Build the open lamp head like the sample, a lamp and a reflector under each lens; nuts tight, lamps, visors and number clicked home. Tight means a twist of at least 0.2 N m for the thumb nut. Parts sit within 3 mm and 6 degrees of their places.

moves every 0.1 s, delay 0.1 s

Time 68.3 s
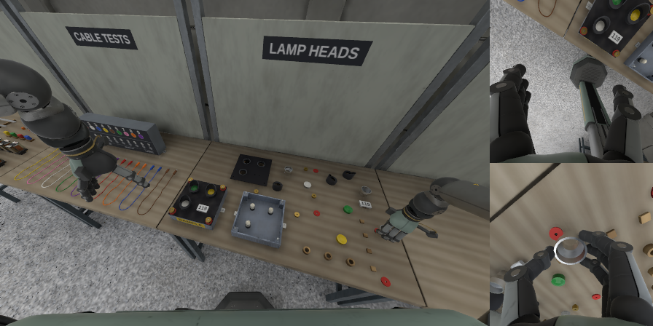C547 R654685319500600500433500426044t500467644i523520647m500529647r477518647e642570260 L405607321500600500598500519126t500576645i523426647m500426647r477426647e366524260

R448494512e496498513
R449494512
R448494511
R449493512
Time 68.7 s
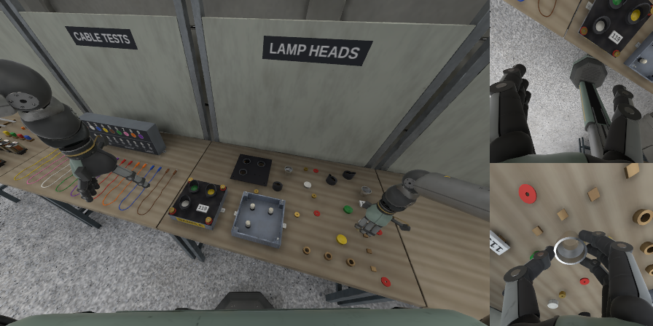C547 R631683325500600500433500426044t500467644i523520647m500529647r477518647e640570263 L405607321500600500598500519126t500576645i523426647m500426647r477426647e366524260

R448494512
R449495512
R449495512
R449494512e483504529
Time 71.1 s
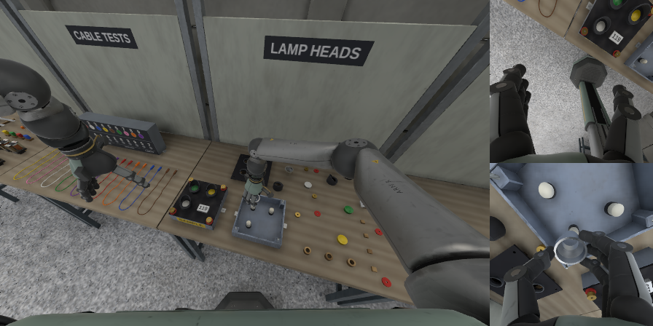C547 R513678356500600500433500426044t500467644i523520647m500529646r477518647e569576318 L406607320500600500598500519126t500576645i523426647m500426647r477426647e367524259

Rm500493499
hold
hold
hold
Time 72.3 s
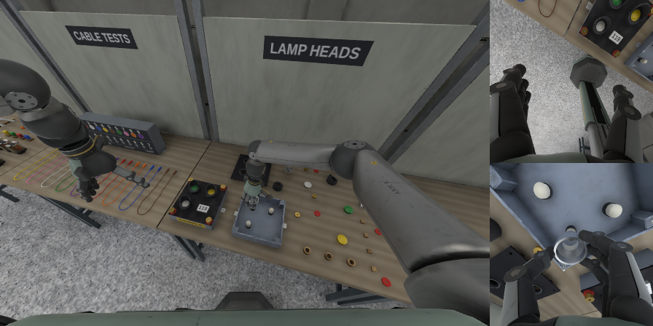C547 R512681354500600500433500426044t500467644i523520647m500529647r477518647e568578318 L405608321500600500598500519126t500576645i523426647m500426647r477426647e367524259

R501517499
R501518499
R501518498
R501516498
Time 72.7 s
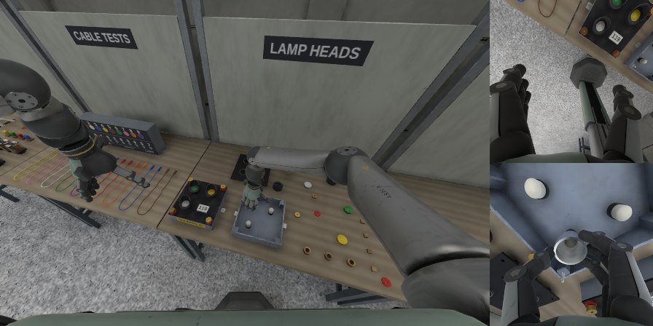C547 R512688354500600500433500426044t500467644i523520647m500529647r477518647e566581317 L405607321500600500598500519126t500576645i523426647m500426647r477426647e367524259

R501512498
R501508499
hold
R501501499t500514497i500493498m500492499
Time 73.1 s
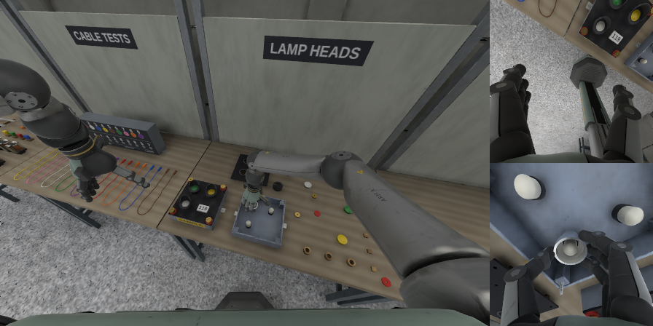C547 R512693354500600500433500426044t500467644i523520646m500529646r477518647e564585316 L405607321500600500598500519126t500576645i523426647m500426647r477426647e367524259

Rt500516496i500492498m500491498r500493498
Rt500517496r500492498
Rt500513497i500494498m500493498r500494498
Rt500504500i500498500m500498500r500498500
R501500498t500499500i500501500m500501500r500501500
hold
Ri500501500m500501500r500501500
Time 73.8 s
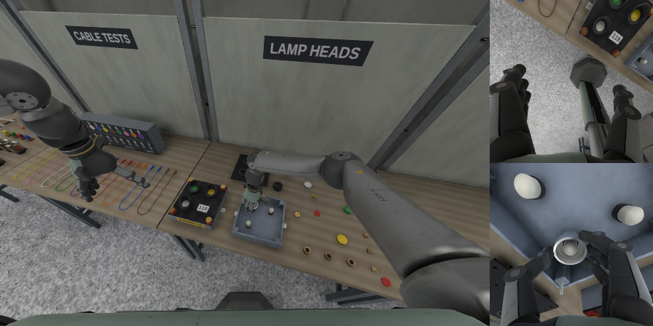C547 R512693355500600500433500426047t500465645i523520647m500530646r477519647e564585316 L405608321500600500598500519126t500576645i523426647m500426647r477426647e367524259

Rt500499500i500501500m500501500r500502500
Rt500497500i500503500m500503500r500504500
Rt500493500i500510500m500507500r500510500
R501497499t500490500i500516500m500509500r500515500
R501490499t500492500i500515500r500516500
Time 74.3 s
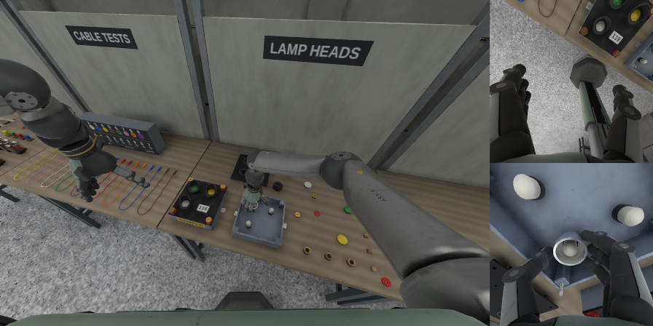C547 R512693354500600500433500426052t500463645i523524647m500533646r477523647e564585316 L405607321500600500598500519126t500576645i523426647m500426647r477426647e367524259

R501480499t500496500m500504500
R502467499t500499500m500501500
R501457499t500502500
R502459499e505474506
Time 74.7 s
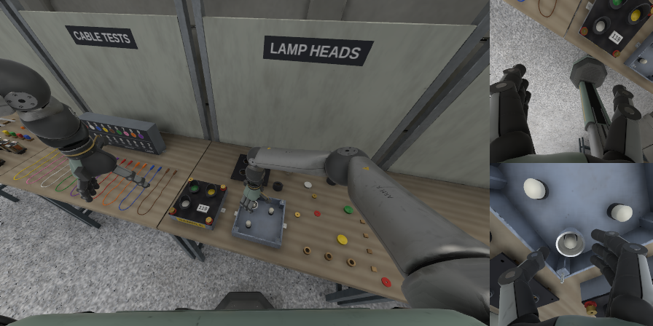C547 R512682354500600500433500426065t500456645i523538647m500539646r477538647e568578317 L405607320500600500598500519126t500576645i523426647m500426647r477426647e367524259

R501467499t500503500e502480504
R501482499
hold
hold
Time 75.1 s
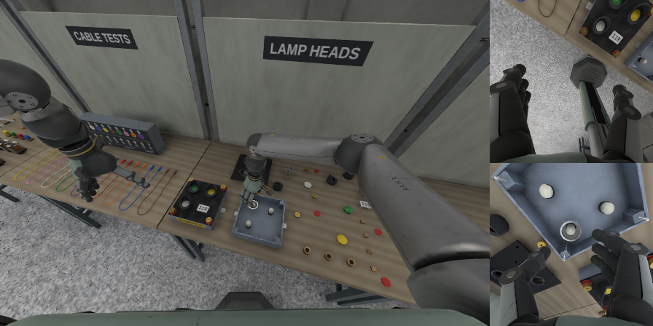C547 R512671354500600500433500426063t500459645i523539647m500539646r477539647e570573319 L405608321500600500598500519126t500576645i523426647m500426647r477426647e367524259

hold
hold
hold
R502499498
hold
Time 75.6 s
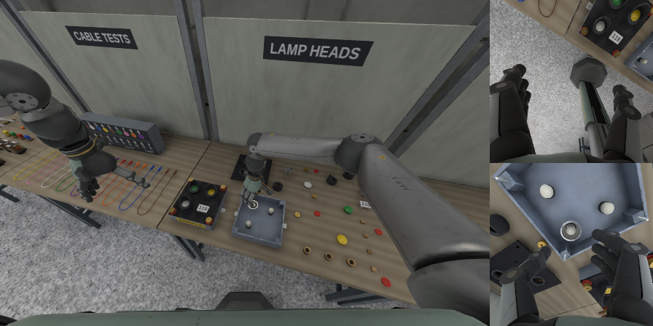C547 R512671354500600500433500426063t500459645i523539647m500539646r477539647e570573318 L405608320500600500598500519126t500576645i523426647m500426647r477426647e367524259

hold
hold
B503499501
B509498503
B518498507
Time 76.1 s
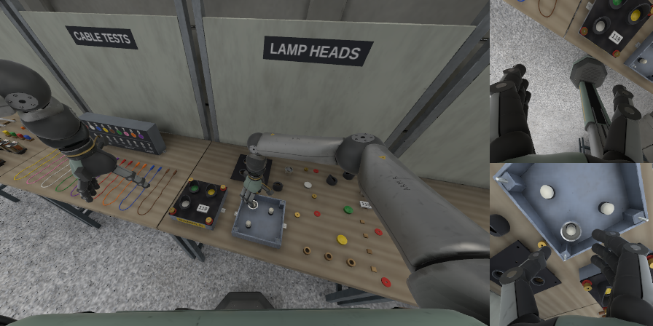C547 R512671354500600500433500426063t500459645i523539647m500539646r477539647e570573319 L405608321500600500598500519126t500576645i523426647m500426647r477426647e367524260

B528497510
B536495513
B542494516
B546494517
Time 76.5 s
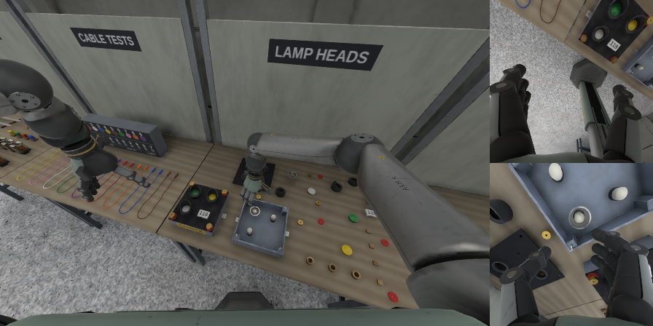C546 R512671356500600500433500426063t500459645i523539647m500539646r477539647e570573320 L405608322500600500598500519126t500576645i523426647m500426647r477426647e368524262

B549494518
B548495518
B546495518
B542495517
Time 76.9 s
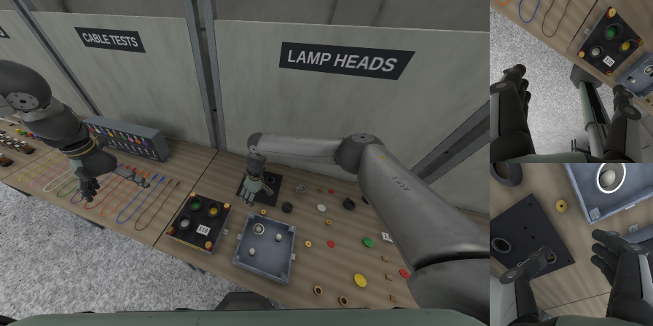C547 R512672354500600500433500426063t500459645i523539647m500539646r477539647e569573321 L405608320500600500598500519126t500576645i523426647m500426647r477426647e366524260

B537495515
B531496511
B522497508
B513498505
